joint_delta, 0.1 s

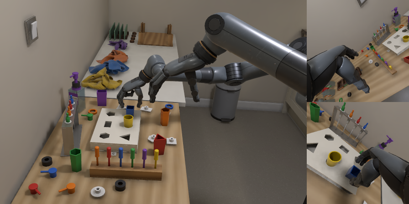R joints 41 38 -20 64 35 -60 17, 741 -376 106, 1 0 -100, 100 -7 1, 56, tips 17 10 124, 27 83 125, 6 83 125, -13 40 66. L joints 92 61 -64 83 -99 74 -146, 640 100 394, 1 0 -100, -98 17 -1, 96, tips 17 13 122, 29 -106 123, 6 -107 125, -18 -107 121. Torso joints 653. Base. Camera 793 831 764, -11 -88 -47, -99 10 6

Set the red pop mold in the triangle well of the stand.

R481515505585530459474501t500500500i500501500m500500500r500500500 B500500500
